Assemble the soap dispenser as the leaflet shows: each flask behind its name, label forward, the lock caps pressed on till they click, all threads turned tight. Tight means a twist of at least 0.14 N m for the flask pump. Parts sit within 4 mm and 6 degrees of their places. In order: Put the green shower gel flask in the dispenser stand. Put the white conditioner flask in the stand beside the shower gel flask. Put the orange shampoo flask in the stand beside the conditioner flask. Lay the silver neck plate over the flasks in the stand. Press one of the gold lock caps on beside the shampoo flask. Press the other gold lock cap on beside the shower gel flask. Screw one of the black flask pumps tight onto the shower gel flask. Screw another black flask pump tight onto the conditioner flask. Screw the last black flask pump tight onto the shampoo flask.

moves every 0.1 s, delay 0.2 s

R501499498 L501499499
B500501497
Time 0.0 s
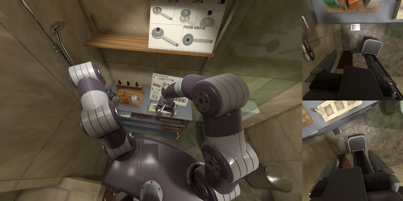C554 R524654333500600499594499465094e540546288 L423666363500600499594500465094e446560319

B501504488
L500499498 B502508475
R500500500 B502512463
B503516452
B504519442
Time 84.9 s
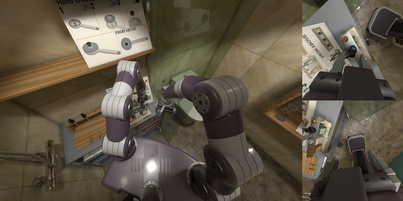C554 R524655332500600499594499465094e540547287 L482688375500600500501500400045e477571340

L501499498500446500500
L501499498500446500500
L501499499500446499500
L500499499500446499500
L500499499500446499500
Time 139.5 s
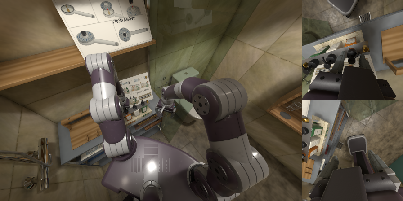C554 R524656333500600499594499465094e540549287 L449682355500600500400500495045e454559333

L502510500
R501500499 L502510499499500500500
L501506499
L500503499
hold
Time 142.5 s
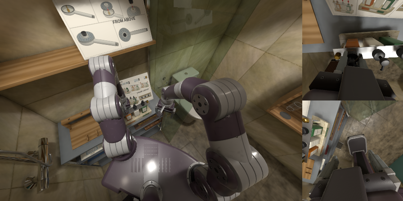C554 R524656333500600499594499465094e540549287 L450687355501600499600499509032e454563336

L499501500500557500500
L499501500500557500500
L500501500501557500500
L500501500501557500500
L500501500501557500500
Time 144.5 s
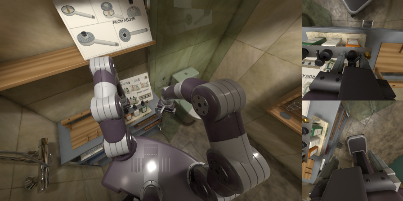C554 R524656333500600499594499465094e540549287 L449688355500600498408500461045e454564336

L501496498
L501484498
L501472499501499500500
L501469498501496500500
L500474499500490500500
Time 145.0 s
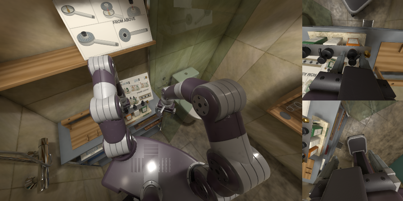C554 R524656332500600499594499465094e540549287 L450682355500600500408500460045e455559332

L500485499500477500500
L501494499500465500500
L501499499500454500500
L501499499500446499500
L501499498500442499500
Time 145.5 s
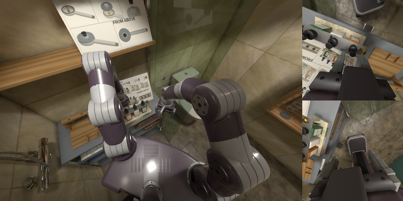C554 R524656333500600499594499465094e540549287 L450675355500600501438500422045e456554328

L500499498500441499500
L500499498500441500500
L501499499500441500500
L501499499500442499500
L501499499500442499500
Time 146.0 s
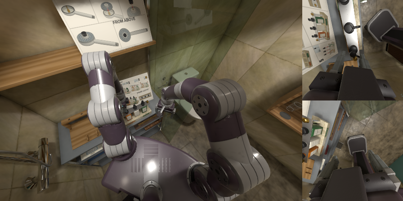C554 R524656333500600499594499465094e540549287 L450675355500600501540501408045e456554328

L501499499500441499500
L501499499500441499500
L500499498500441499500
L500499498500441499500
L501499499500442500500
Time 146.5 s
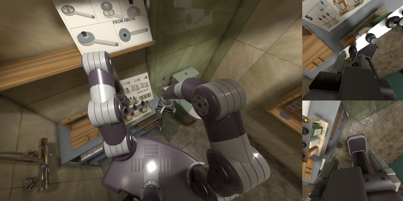C554 R524656333500600499594499465094e540549287 L450675355500600500600500492045e456554328

L501499499500442500500
L501499499500441499500
L500499499500441499500
L500499499500442499500
L501499499501442500500
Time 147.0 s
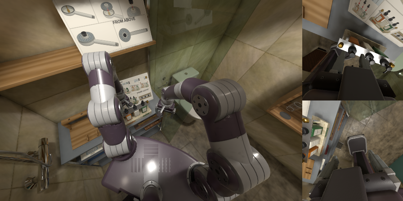C554 R524656333500600499594499465094e540549287 L450675355500600500563500578045e456554328

L501499498501441500500
L501498498500441499500
L501498499500441499500
L500499499500442500500
L500499499500442500500
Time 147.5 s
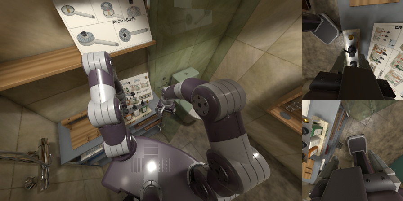C554 R524656333500600499594499465094e540549287 L450675355500600500461500592045e456554328

L501499499500443500500
L501502499501449500500
L501507498501457500500
L501517498500470500500
L500525499500482500500
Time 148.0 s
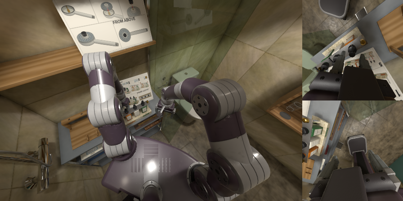C554 R524656333500600499594499465094e540549287 L450677355500600500401500510045e456555329

L500524499500492500500
L501518498500497499500
L501509498
L501502498500501500460
L501499499500501501460
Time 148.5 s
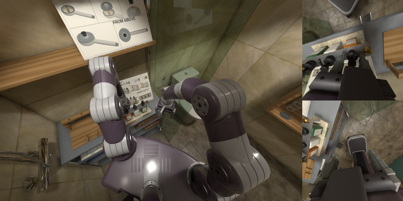C554 R524656332500600499594499465094e540549287 L450687355501600499400501493045e454563334

L501499499500500500469
hold
hold
hold
hold
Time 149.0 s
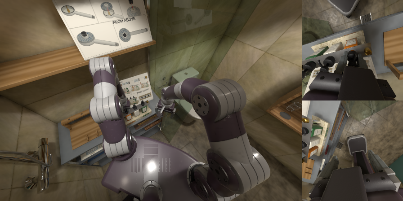C554 R524656333500600499594499465094e540549287 L450687355501600499400501493032e454564335

L500500499500516501500
L500501500500534501500
L501501500501548500500
L501501499501555500500
L500501499501558500500
L500501499500559500500
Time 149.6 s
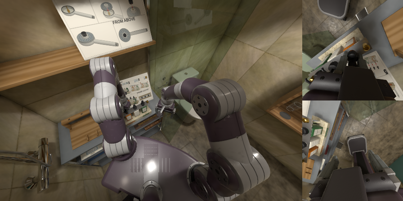C554 R524656333500600499594499465094e540549287 L450688355500600499410501544032e454564336

L500501499500560500500
L501501499501560500500
Re500501500 L500501499501560500500e500500504
L500501499501560500500
L500501499501560500500
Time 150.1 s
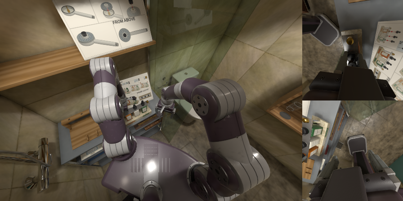C554 R524656333500600499594499465094e540549287 L450688355501600499486501599032e454564336

L500501499501560500500
L500501499501559500500
L500501499501559500500
L500501499501560500500
L500501499501560500500
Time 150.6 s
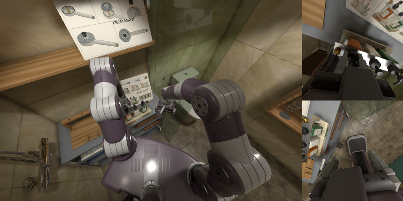C554 R524657333500600499594499465094e540550287 L450688355501600499587500550032e454564336

L500501499501560500500
L500501499501559500500
L500501499501559500500
L500501500500559500500
L500501500500560500500
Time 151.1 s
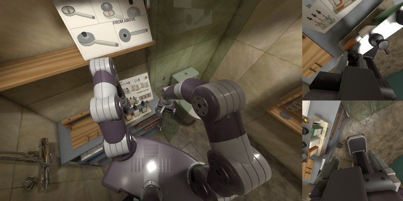C554 R524657333500600499594499465094e540550287 L450688355501600499590499456032e454565336

L500501499501560500500
L500501499501560500500
L500501500501559500500
L500501500501559500500
L500501500501559500500
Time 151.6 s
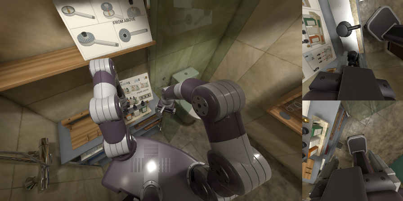C554 R524657333500600499594499465094e540550287 L449688355501600499491499400032e454565335

L500501500501553500500
L500501500501545500500
L500500500501534500500
L501500499501523500500
L501500498501512500500
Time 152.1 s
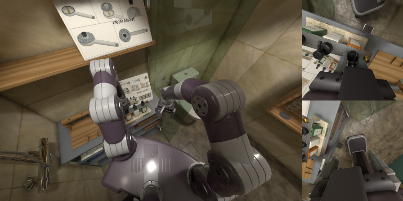C554 R524657333500600499594499465094e540550287 L449689355501600499416500447033e454565335

hold
hold
hold
L501500498499501500513
hold
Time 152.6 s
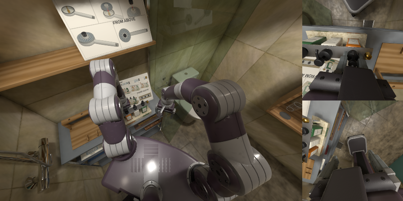C554 R524657333500600499594499465094e540550287 L449689355501600500409501459032e454565334

hold
hold
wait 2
L500489499
L500479499501500501500
L501469498
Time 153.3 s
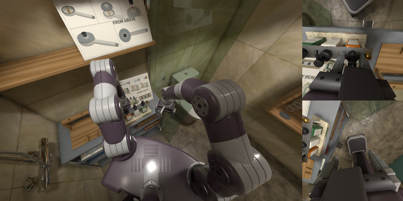C554 R524657333500600499594499465094e540550287 L450689355501600499408500460045e454564334

L500463497501499500500
L495462491500495500500
L488465483500491500540
L478476471500484500540
L470487461500478500540
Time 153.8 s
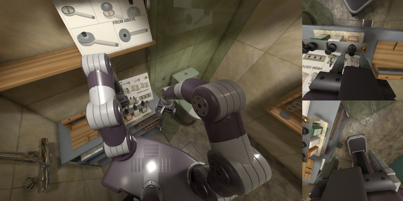C554 R524657333500600499594499465094e540550287 L448672353500600500410500456045e455551321

L467493456499476500517
L469494457499477500500
L476495465499481500500
L484496475499487501500
L492497486499493501500
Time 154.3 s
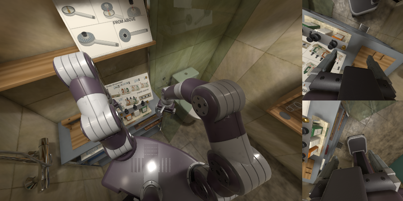C554 R524657333500600499594499465094e541550287 L433666334501600501433501426094e448545308

hold
hold
hold
hold
hold
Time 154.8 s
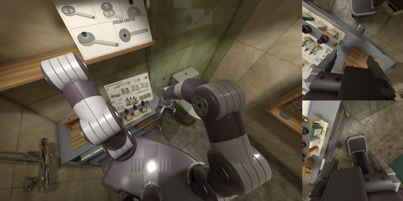C554 R524657333500600499594499465094e540550287 L430665329500600501440501420094e447544306

hold
hold
hold
hold
hold
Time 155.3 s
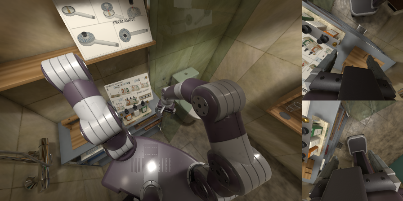C554 R524657333500600499594499465094e540550287 L430665329500600500440500420094e447544306

hold
hold
hold
hold
hold
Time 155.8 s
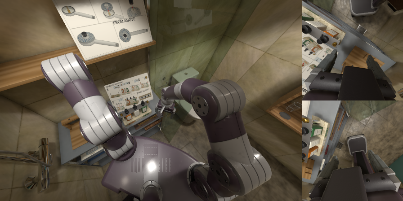C554 R524657333500600499594499465094e541550287 L430665329500600500440500420094e447544306

done
